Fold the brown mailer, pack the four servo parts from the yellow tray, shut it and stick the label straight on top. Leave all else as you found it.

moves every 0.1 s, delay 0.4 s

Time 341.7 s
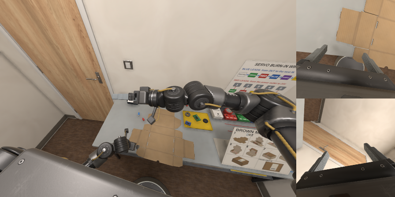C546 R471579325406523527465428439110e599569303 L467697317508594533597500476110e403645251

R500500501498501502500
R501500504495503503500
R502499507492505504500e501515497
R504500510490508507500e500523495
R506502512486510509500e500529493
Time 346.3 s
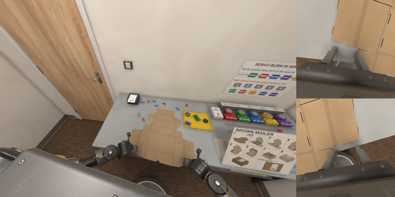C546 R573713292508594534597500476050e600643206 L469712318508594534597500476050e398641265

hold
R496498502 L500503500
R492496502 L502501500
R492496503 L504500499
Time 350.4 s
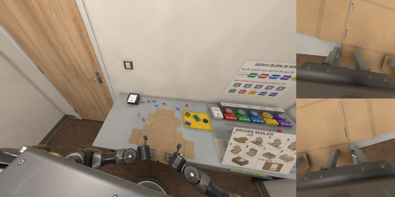C546 R543710299508594534597500476050e594645228 L498710311508594534597500476049e418645278

hold
R502480499 L498481500
R506461501 L496462503
R512452510 L493453513
R519460518 L490461524
R530475527 L485475538
R538492533 L481492547
R542504537 L479504551
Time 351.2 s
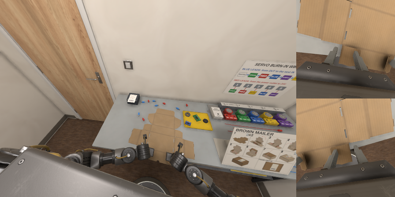C546 R544702299508594534597500476050e594645225 L497702311508594533597500476050e417645277

R542510538 L480509552
R541512538 L481511552
R539512538 L481512551
R539512538 L481513552e515496525
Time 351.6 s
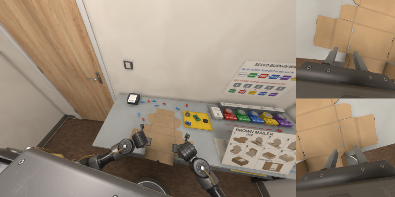C546 R555691309508594533597500476050e583649220 L492692325509594533597500475050e421648268

R537515537 L483515550e510494531
R530525535 L488524545
R519532530 L495532535
R510523518 L498524520
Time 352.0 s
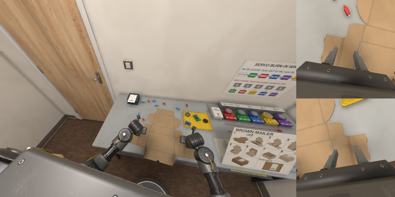C546 R573697326508594533597500476050e575649232 L484697348508594533597500475050e432649270

R504509506 L500509507
R501500500
hold
hold
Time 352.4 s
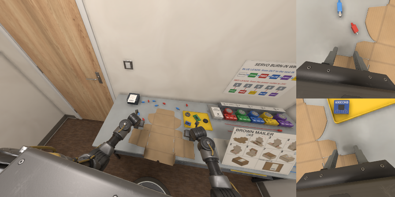C546 R584707338508594533597500476050e579645244 L480708365508594533597500476050e435646282

hold
R500501501 L500501501
R500501501 L500501501
hold
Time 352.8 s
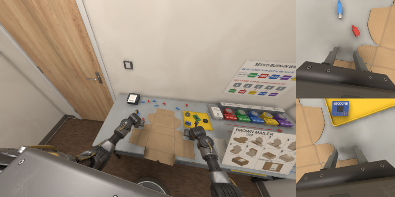C546 R585708340508594534597500476050e579645245 L480708366508594534597500476050e435646283

hold
R499507500 L501506500
R498513500 L502512499
R496511500 L504511499
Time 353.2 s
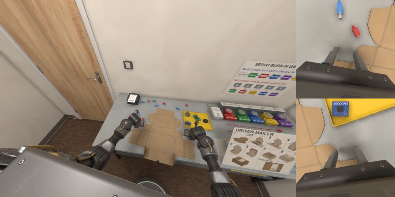C546 R585708340508594534597500476050e579645245 L480709366508594533597500476050e435645282

R495504501 L505504499
R494500501 L505500498
R495499501 L504500498
R496497501 L504498498
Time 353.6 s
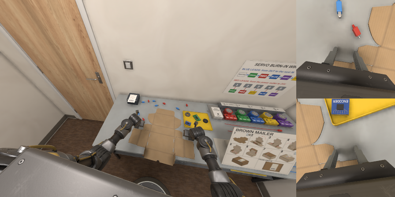C546 R584712340508594533597500476050e579645245 L481712365508594533597500476050e436645283

R496494501 L504494499
R495489501 L505490499
R494485501 L507486498
R492483502 L509483497
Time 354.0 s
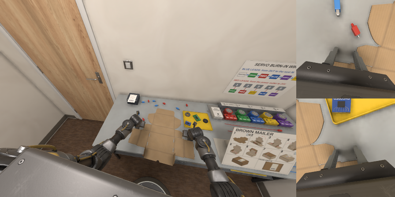C546 R583712340509594533597499476049e579645246 L482712365507594534597501476048e436645283

R489484502 L511483497
R487485503 L512484497
R488488503 L511488497
R497498501 L503498499
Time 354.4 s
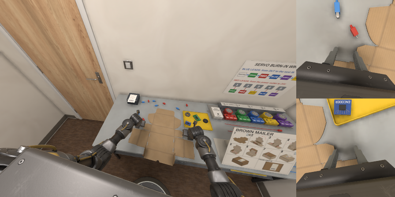C546 R582707340509594533597499476049e578645245 L483707365507594534597501476049e436645283

R507509498 L493509502
R513519497 L487519503
R513523497 L487523503
R507520498 L492520502
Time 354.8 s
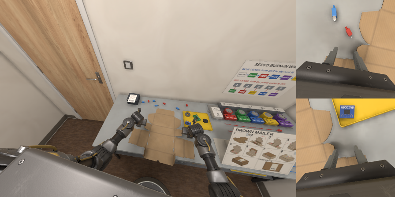C546 R579701341509594533597500476049e577645246 L486701364507594534597501476049e438646282

R501514499 L499514500
R495505501 L505505498
R492496502 L508496498
R488485503 L512485497
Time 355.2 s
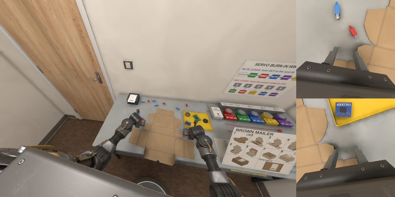C546 R583708340508594533597500476050e578645245 L482708365508594533597500476050e436646282

R483478504 L517478496
R476477505 L524477494
R471481506 L528482493
R468489507 L532489493
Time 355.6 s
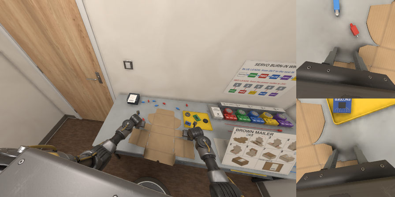C546 R582710340508594534597500476050e578645245 L482711365508594533597501476049e436645283

R469495509 L532495493
R469500508 L531500493
R469505507 L530505493
R473513506 L527513493
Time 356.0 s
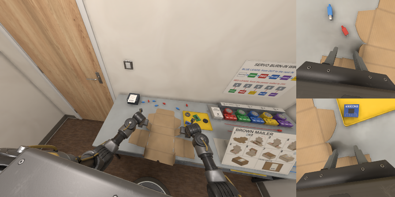C546 R573701343508594534597500476050e575645247 L492701363508594534597500476050e441645283

R478518505500500500500 L522518494
R486521503e496496509 L513521496
R492519502 L508519498
R497511500 L503512499
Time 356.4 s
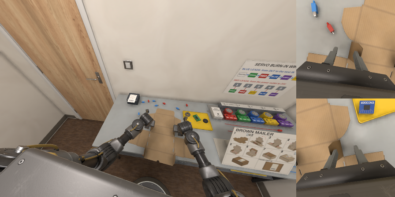C546 R560702346508594534597500476050e571644252 L505702360508594533597501476050e447644286

R499504499
hold
hold
hold
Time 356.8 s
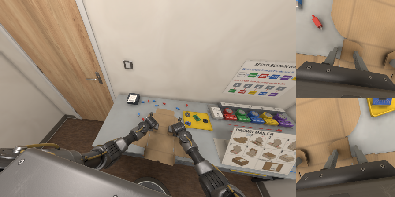C546 R555710347509594533597500476050e570642255 L510710358508594534597500476049e451643287

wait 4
R503481499 L498482499
R506461496499499500460 L495462498499499501460
R509453489498500500460 L488453493498499501460
R512460479497500501460 L480460486497500501460
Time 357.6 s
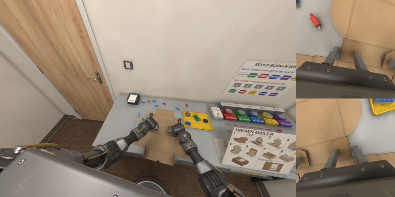C546 R555710347508594534597500476050e570643255 L510710358508594534597500476050e450643287

R521476471496500501460 L468476482496500501500
R530491466495500501472 L458491483495500502466
R537503467495500501500 L451503486495500502500
R540508469495500501500 L449508490495500502500
